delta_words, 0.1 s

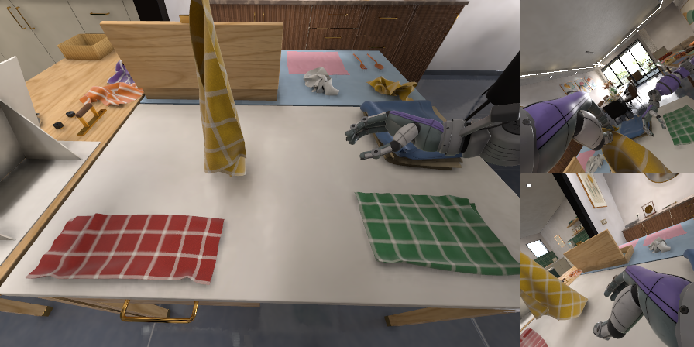R 211 288 326, -87 47 -14, -17 -2 99, 50, tips 15 14 125, 21 79 125, 4 80 126, -13 80 122. L -76 40 339, 50 85 17, -80 53 -28, 0, tips 14 -44 123, 21 -55 126, 4 -55 124, -13 -51 122. Base. Head 0 50. Camera 1249, 0 77 64, 100 0 0

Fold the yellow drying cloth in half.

R left 10 down 1 near 5 tipnear 2 cw 1 tipleft 5 open 1t500500500i500500500m500500500r500500500 L left 1 up 5 near 6 cw 4t503486494i499511496m501503499r500501500 E501499
